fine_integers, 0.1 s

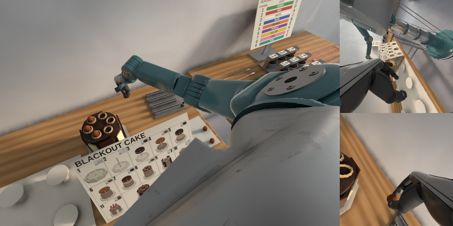R 601 -331 1038, 0 0 -100, 100 -7 0, 8, tips 15 30 124, 16 61 125, 7 45 63. L 289 501 1122, 48 -10 -87, 17 98 -2, 24, tips 15 -20 124, 15 -74 126, 7 -43 74. Base. Head -48 52. Camera 66 -56 1609, 41 -46 -79, -74 -67 0
60148,-33089,103757,-22947,-21431,15,796,1541,2976,12385,1551,6077,12489,680,4468,6313,28909,50149,112234,2210,26249,-866,2376,1529,-1982,12405,1522,-7397,12551,658,-4319,7389,0,0,0,-8356,9084

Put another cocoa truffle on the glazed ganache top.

59919,-27768,105057,-22569,-21828,16,0,1619,3875,12170,1736,5246,12272,676,4478,6317,28902,50151,112238,2208,26244,-872,2384,1560,-1962,12405,1523,-7396,12549,658,-4333,7357,-1,-21,-4,-8353,9084
